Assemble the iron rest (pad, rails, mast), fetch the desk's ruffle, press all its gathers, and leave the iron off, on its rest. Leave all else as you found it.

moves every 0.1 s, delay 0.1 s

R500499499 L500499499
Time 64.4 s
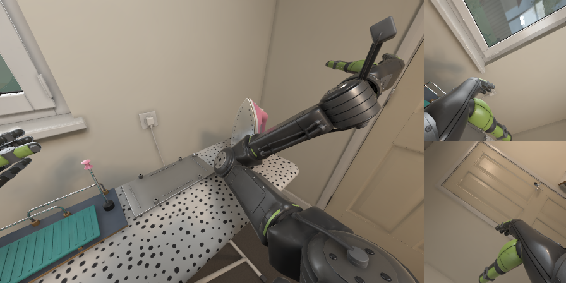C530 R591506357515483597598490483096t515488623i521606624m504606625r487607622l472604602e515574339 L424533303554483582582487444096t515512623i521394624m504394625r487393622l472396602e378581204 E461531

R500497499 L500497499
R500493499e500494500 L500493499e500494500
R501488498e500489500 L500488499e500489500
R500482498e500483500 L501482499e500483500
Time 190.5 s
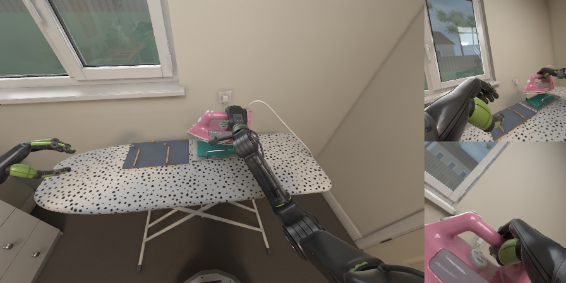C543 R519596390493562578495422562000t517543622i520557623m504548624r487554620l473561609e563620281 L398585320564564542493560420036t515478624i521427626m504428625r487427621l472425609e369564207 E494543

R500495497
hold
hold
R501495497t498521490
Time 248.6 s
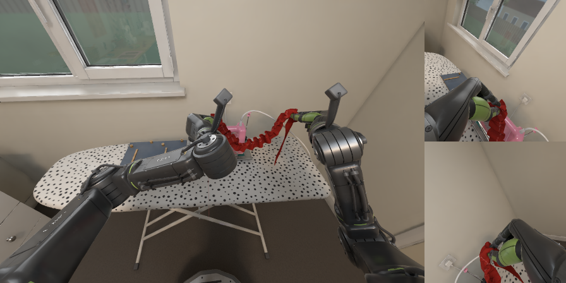C543 R569570354470541586594499533000t515534625i517547624m507545565r490543557l478542552e594612274 L500570348544541580588500452000t509461625i517449625m506455565r490458558l479459552e436586300 E494543

hold
hold
hold
hold
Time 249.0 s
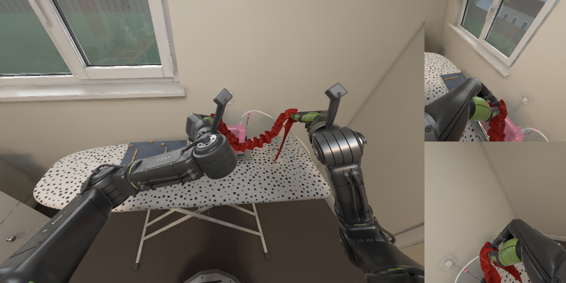C543 R569570354470541586594499533000t515534625i517547624m507545565r490543557l478542552e594612274 L500570348544541580588500452000t509461625i517449625m506455565r490458558l479459552e436586300 E494543

hold
hold
hold
hold
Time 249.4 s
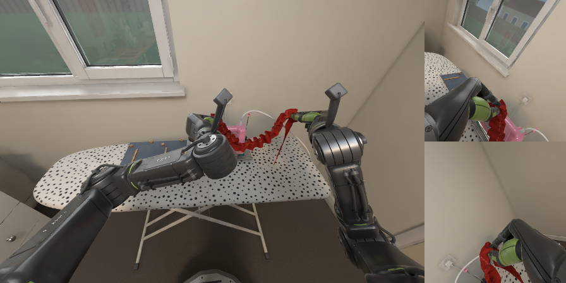C543 R569570354470541586594499533000t515534625i517547624m507545565r490543557l478542552e594612274 L500570348544541580588500452000t509461625i517449625m506455565r490458558l479459552e436586300 E494543

hold
hold
hold
hold
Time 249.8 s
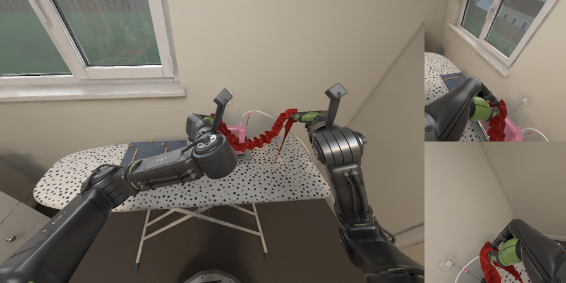C543 R569570354470541586594499533000t515534625i517547624m507545565r490543557l478542552e594612274 L500570348544541580588500452000t509461625i517449625m506455565r490458558l479459552e436586300 E494543

hold
hold
hold
hold
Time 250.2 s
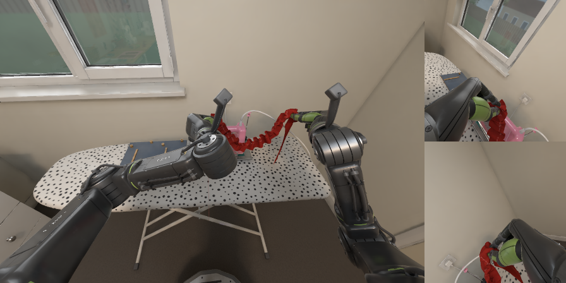C543 R569570354470541586594499533000t515534625i517547624m507545565r490543557l478542552e594612274 L500570348544541580588500452000t509461625i517449625m506455565r490458558l479459552e436586300 E494543

hold
hold
R494506494498500499500 L495507495498500501500e508525488
R489515490496500498500 L489516491496500502500e510541479
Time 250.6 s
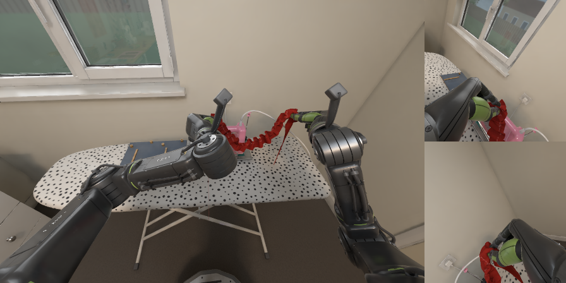C543 R569570354470541586594499533000t515534625i517547624m507545565r490543557l478542552e594612274 L500570348544541580588500452000t509461625i517449625m506455565r490458558l479459552e436586300 E494543

R483525484493499498500 L483527486494499503500t507489497i502511496e506546472
R479533480491499497500 L478533482492499504500i502510496e502545468
R476537478490499496500 L476538480491499505500t507488497i502511496e498541465
R475539478490499496500 L475540481491498505500t507487496i501513495m500500499l500500499e493534466
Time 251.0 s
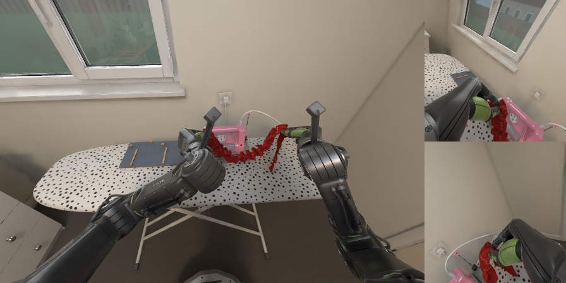C543 R561585346471553580594499534000t515534625i517547624m507545565r490543557l478542552e591617268 L491585341540553575588500453000t509460625i518449626m506455565r490458558l479459552e437609285 E494543

R475540478489499496500 L475541481490498505500t507485495i501514494r499500499e488528467
R475540479489499496500 L475540481490499505500t506484495i501515494e484522469
R475540481490498497500 L475540482491499505500t507482494i502516493m500500499r500499499e479517471
R475539484491498497500 L474540485492498504500t507487496i502512495r500499499e477514471
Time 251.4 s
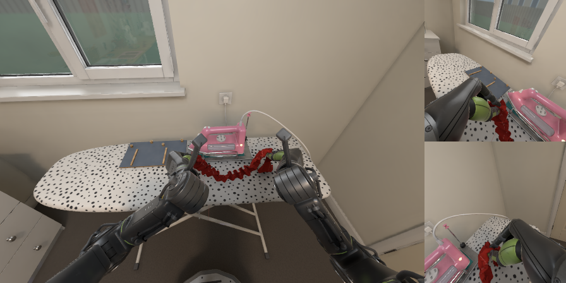C543 R550603337473566570593499536000t515534625i517547624m507545565r490543557l478542552e587622262 L480604334534566567589500455000t509460625i518450625m506455564r490457557l478459551e430619271 E494543

R473539490492498497500 L473540491493498503500t507490498i501509497e482517463
R472540497494498498500 L471541498495498502500m500500501r500500501e489519456
R473538503497497499500 L472539504497497502500r500501501l500500501e487513462
R476534506498497500500 L474535506498497501500t506489497i500510496e482504475
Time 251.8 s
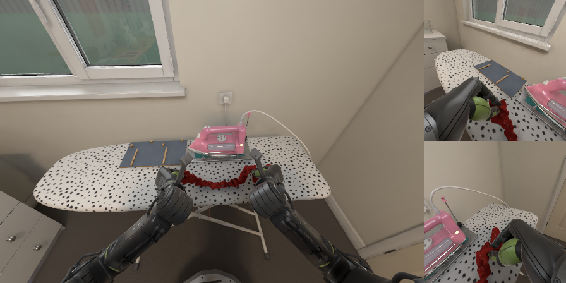C543 R540619335474573563592500539000t515534625i517547624m507545565r490543557l478542552e583625259 L470620332530572562590500457000t509460625i519450626m506455564r490457557l478459551e425625259 E494543

R481528508498498500500t500512497 L479527507499498501500t506488496i500512495
R486523508t501513496i502491496 L485522507498498501500t506489497i500510496r500500499
R490519508498499499500t500511497i501493497 L488519508t507490497
R491518508498498499500 L490519508498499501500r500499500
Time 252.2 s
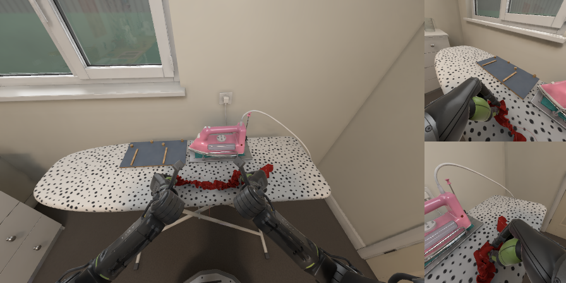C543 R533631339472574561591500541000t516534625i518547624m507545565r490543557l478542552e578627257 L462631336527574561592500460000t508460624i517449625m506455564r490458557l478459552e419626251 E494543

R492516508498498499500 L491517508498499501500m500500501r500500501
R493514506498499499500 L492514507498499501500
R496508503 L495508503
hold
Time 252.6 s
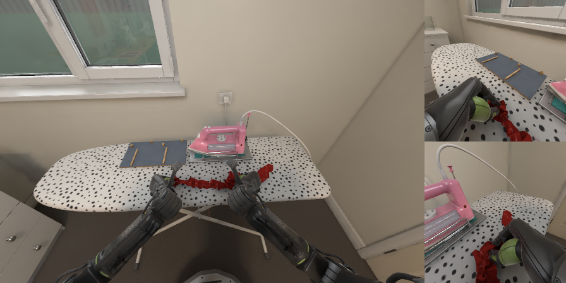C543 R529639342473577558590500543000t515535625i517549625m507545565r490543557l478542552e575628257 L458638339525576560592500461000t508461624i517450625m506455565r490458558l478459552e418626250 E494543

Lt507488497i502511496
Lt507486496i502512495m500500499r500500499l501500499
Lt507485496i502514495m500500498r500499499
Lt508483495i503515494r500499498l500500499
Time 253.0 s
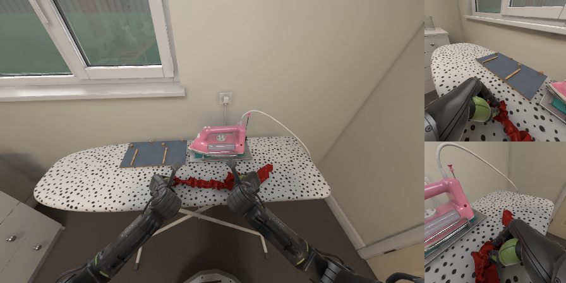C543 R529639342472577558590500543000t515535625i517549625m507545565r490543557l478542552e575628258 L458638339525576560592500461000t508461625i517450625m506455564r490458557l479459552e417626250 E494543

R500499500e502498503 Lt508482494i503516493
Lt508481494i503517493
hold
hold
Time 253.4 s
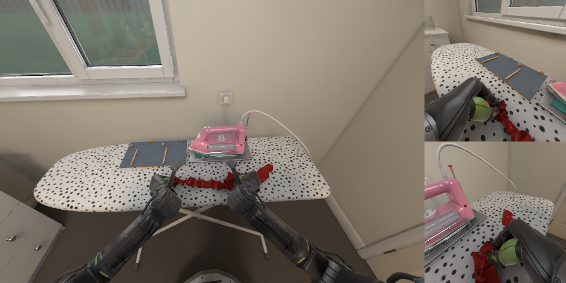C543 R530639343473577558590500543000t515535625i517549625m507545565r490543557l478542552e575628258 L458638339525576560592500461000t509461625i518451625m506455563r490457556l478459551e417626250 E494543

R500499500
hold
L500499500500500500500
hold
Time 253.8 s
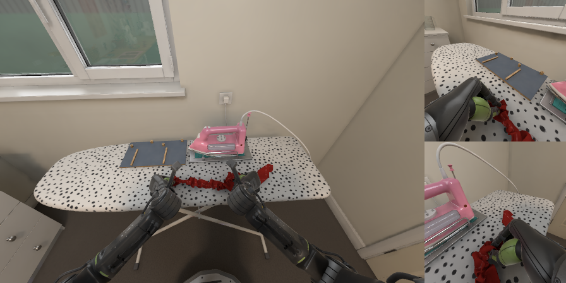C543 R530639343472577558590500543000t515535625i517549625m507545565r490543557l478542552e576628258 L458638339525576559592500461000t509461625i518451625m506455563r490457556l478459551e417626250 E494543

hold
hold
hold
Rt501507498i501495498m500499502r500499501l501499501 Lt507485495i501511495m500500501r500500501l500500501
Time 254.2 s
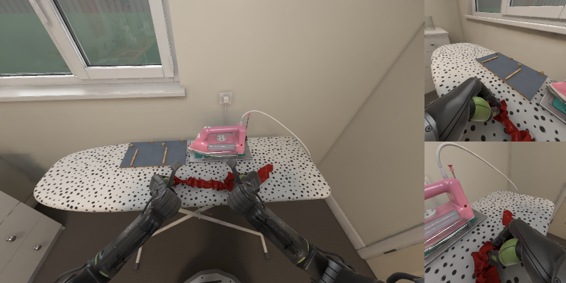C543 R530639343472577558590500543000t515535625i517549625m507545565r490543557l478542552e576628258 L458638339525576559592500461000t509461625i518451625m506455563r490457556l478459551e417626250 E494543

Rt500500499i499505500m500499505r500500503l500500502 Lt507497498i499498499m500501505r500503503l500500503
Rt500494500i498515501m500499508r500499505l500499503 Lt506509499i496484501m500500506r500504506l501502506
Rt500492500i498516501m500499507r500499503l501498506 L500499499t506512500i497483500m500502508r500502505l501501504
Rt500492500i498514500m500500502r500500502l501498505 Lt505513500i497484500m500500507r500500504
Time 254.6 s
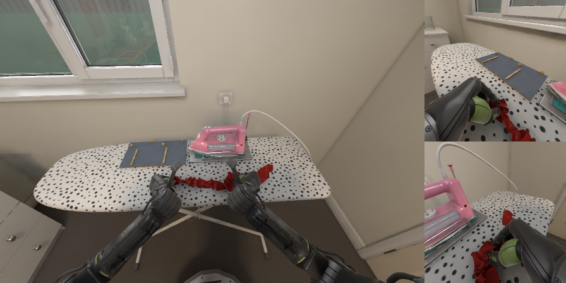C543 R530639343472577558590500543002t515533624i516557625m507543571r490542561l478541555e576628258 L458639339525576559592500461000t513464624i517443625m506456568r490460560l478460555e418626250 E494543

Rt500496500i499506500m500500502r500500502l501499503 Lt501507501i499493500m500500502r500500502l500500502
Ri500502500r500500502l500500502 Lt500502500i499498500m500500502r500500502
Rr500500502 Li500501500m500500501r500500502
Rr500500502 L500499499r500500502l500500501
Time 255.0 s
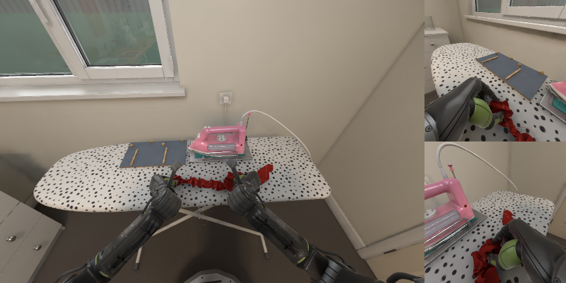C543 R530639343472577558590500543013t515527625i515567626m507543574r490541564l479539559e576628258 L458639339525576559592500461014t515473624i515433625m506456573r490460564l478460558e417626250 E494543

Lr500500502
Rr500499501
Rr500499501 Ll501501501
hold
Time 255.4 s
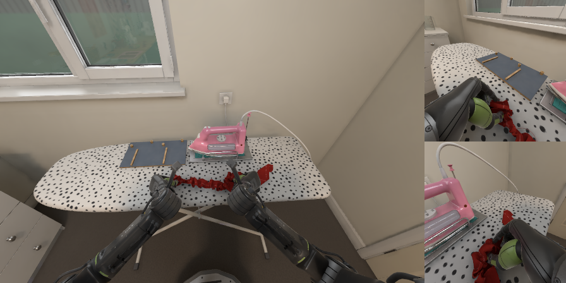C543 R530639343472577558590500543013t515527625i515567626m507543574r490541565l478539560e576628258 L458639339525576559592500461013t515473624i515433625m506456574r490460566l478460559e417626250 E494543

hold
hold
L501499500
hold
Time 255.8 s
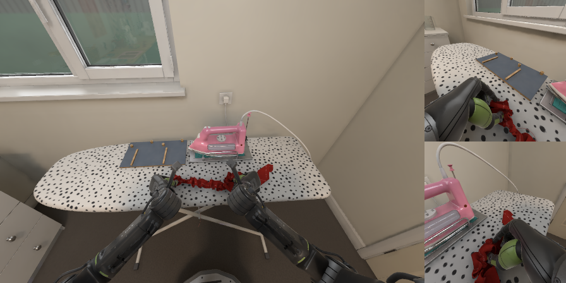C543 R530639343473577558590500543013t515527625i515567626m507543574r490540566l478539560e576628258 L458639339525576559592500461013t515473624i515433625m506456574r490460566l479461559e417626250 E494543

hold
R500498499 L500498499t500502500i500498500
R500492499t500488500i500512500 L500493499t500514500i500487500
R500485498t500482500i500518500 L500486498t500518500i500483500
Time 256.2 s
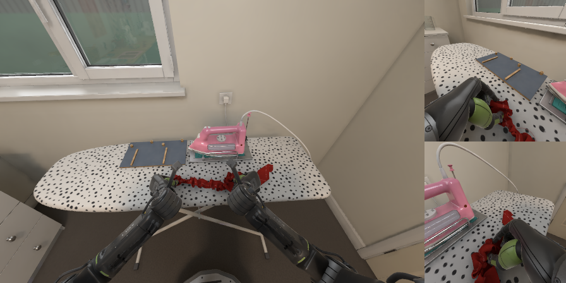C543 R530638343473577558590500543013t515527625i515567626m507543574r490540566l478539560e576628258 L458638339525576559592500461015t515474624i515432625m506456574r490460566l479461559e418626250 E494543

R500478494 L501479494t500515500
R501473490 L501474490
R501471485e498499506 L501471485e500498506
R501472481e493501501 L502471482e500498506
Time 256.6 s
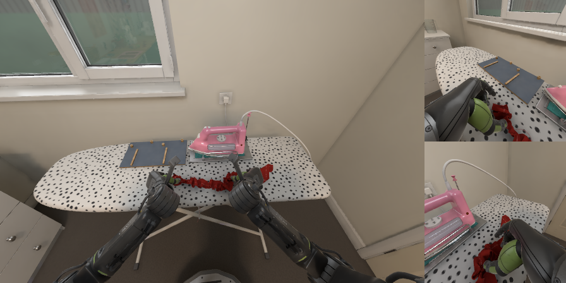C543 R530629340472577558590500543039t515510625i515584626m507543574r490540566l478539560e574628260 L458629336525576560592500461039t515490624i515416625m506456574r490460566l479461559e418625251 E494543

R501477483e487505495 L501477484
R501484488e484506492 L501484488
Re490504495 L500492494
R500497498
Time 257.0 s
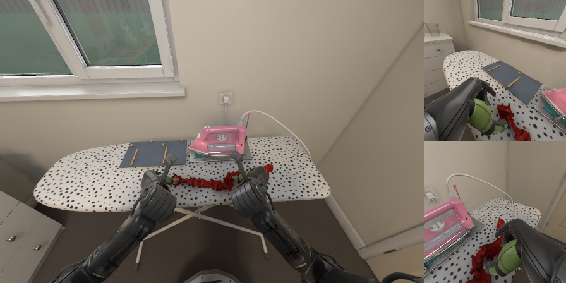C543 R530620334472577558590500543040t515509625i515584626m507543574r490540566l478539560e569629259 L459620331525576560592500461040t515491624i515416625m506456574r490460566l479461559e419625254 E494543

hold
L501499499
hold
Rt500498500i500503500m499500504r500500501
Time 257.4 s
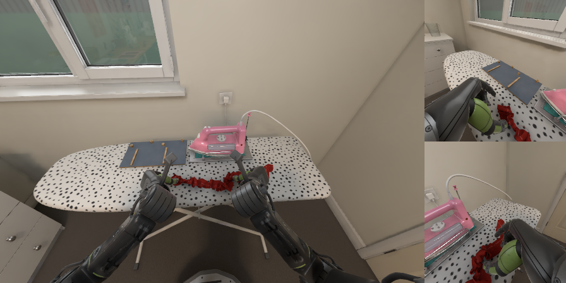C543 R530620334473577558590500543040t515509625i515584626m507543574r490540566l478539560e569629258 L459620331525576559592500461040t515491624i515416625m506456574r490460566l479461559e419625254 E494543

Rt500492501i502510501m499503521r500498512l501499504
Rt500484500i504517500m498525543r499507538l501500525
Rt500482498i506517498m498549544r497546554l497523546
Ri504511498m499558529r497565542l492558540
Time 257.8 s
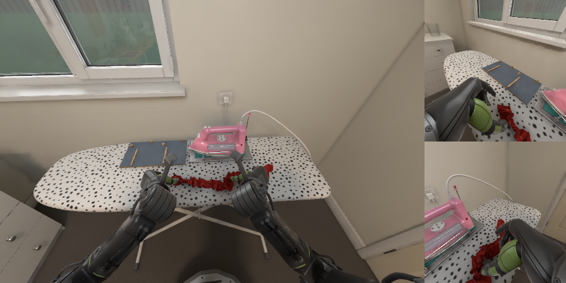C543 R530620334473577558590500543064t515497625i518599626m504553607r489540591l480536575e569629258 L459620331525576560592500461040t515491624i515416625m506456574r490460566l479461559e419625254 E494543

Rt500493498r499558518l492563518
Rm500521501l496540499
Rr500510498l500517493
hold
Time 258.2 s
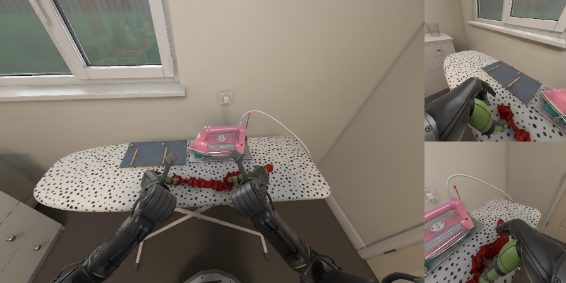C543 R530620334473577558590500543096t515488623i521606624m504605625r488604622l472599605e569629258 L459620331525576559592500461040t515491624i515416625m506456574r490460566l479461559e419625254 E494543

hold
Rr500501500l499504498
hold
hold
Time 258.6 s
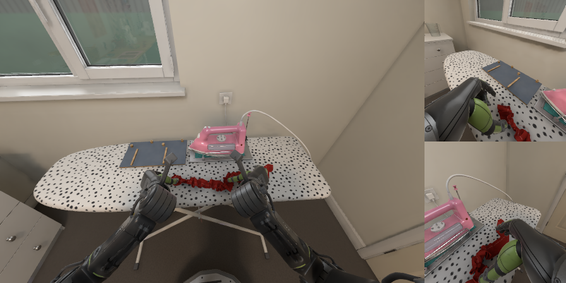C543 R530620334473577558590500543096t515487623i521606624m504607625r487607622l472603603e569629258 L459620331525576559592500461040t515491624i515416625m506456574r490460566l479461559e419625254 E494543

R499497503501499497500t500512502i500490502m500493500r500492500l500493504e498500501 L492495505500503501500t500494500i500505500
R497495507503496494500t500517502i500484501m500488500r500488500l501491505e496500502 L482490511501506502500
R495493512504493491500m500488500r500488500l501491504e497499503 L471485519502509502500i500505500
R494492514505492488500t500511500i500490500m500488500r500488500l501491504 L464482523502512502500t500501500i500501500
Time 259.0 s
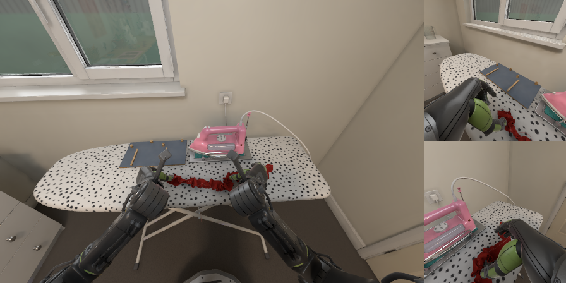C543 R529619336475577559588494546080t515500625i521593626m504598625r487598622l472597606e568629259 L454618334527576558590502456033t515486624i515420625m506456574r490460566l479461559e415623254 E494543

R493490516506491487500t500509500m500488500r500488500l500490502 L459479522502514502500t500496500i500505500m500500499r500499499
R493490517506490487500t500503500i500495500m500489500r500490500l499494501 L459478516502515502500t500498500i500502500m500500501r500499500
R494489517506490486500t500504500m500495500r500495500l499496500 L459476507503515503500t500495500i500505500m500500499e452468482
R495489517506490486500i500496500m500497500r500498500 L459474498503515503500t500499500i500499500m500500501r500500501
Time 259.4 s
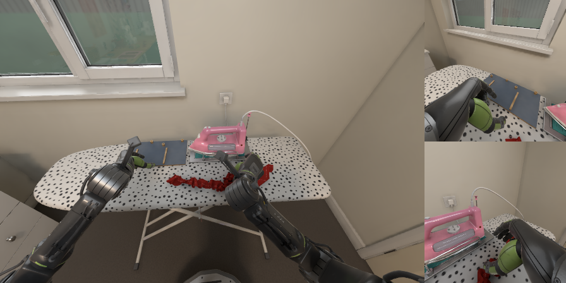C543 R527616344482576562578473557061t515509625i521586626m504584625r487584622l473586609e570627264 L437610343536576554578506438029t515484624i515424625m506456574r490460565l479461559e398614251 E494543

R494490517506490486500t500501500i501500500m500499500r500499500 L460473487503516503500
R494490517506490487500t501506500i500497500m500497500 L461473480503516503500t500501500
R495490516506490488500t500501500i500499500m500499500 L464475479504515503500
R496492514505491489500t500506500i500495500m500498500 L469479481504513503500e475453455
